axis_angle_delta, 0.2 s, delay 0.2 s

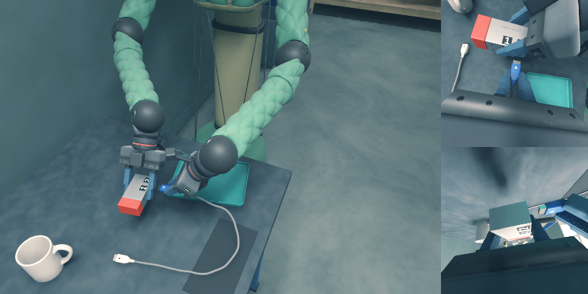R 1079 104 116, 63 8 -77, -12 99 0, 55. L 1038 182 122, 7 -65 -76, -99 -11 1, 19. Camera 1499 497 784, -68 -25 -69, -34 94 0

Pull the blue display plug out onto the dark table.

right position: 0.0 0.0 0.1; rotation: 0.37 -0.62 0.69 0.1; gripper: 4.5
left position: 0.0 0.3 0.0; rotation: 0.82 0.17 -0.55 0.1; gripper: 0.0
